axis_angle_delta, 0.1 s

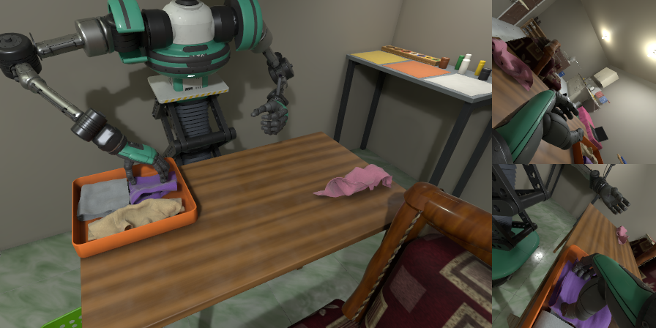R 404 -270 23, 1 -2 -100, 5 100 -1, 63, tips 15 8 124, 21 87 126, 4 85 126, -13 84 122, -28 86 110. L 450 69 164, 26 -96 9, -97 -26 1, 26, tips 15 -26 124, 21 -67 125, 4 -67 125, -13 -68 121, -28 -69 109. Base. Camera 1140 -333 541, -73 38 -56, 46 89 1

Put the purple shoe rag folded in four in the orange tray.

right position: 0.0 0.0 -0.2; rotation: -0.88 0.30 -0.38 0.1; gripper: 5.8; thumb: 0.0 0.6 0.1; index: 0.0 -0.3 0.0; middle: 0.0 -0.2 -0.1; ring: 0.0 -0.4 0.0; little: 0.0 -0.5 0.0
left position: 0.0 0.0 0.0; gripper: 2.6; thumb: 0.0 0.0 0.0; index: 0.0 0.0 0.0; middle: 0.0 0.0 0.0; ring: 0.0 0.0 0.0; little: 0.0 0.0 0.0
base: 0.0 0.0 0.0
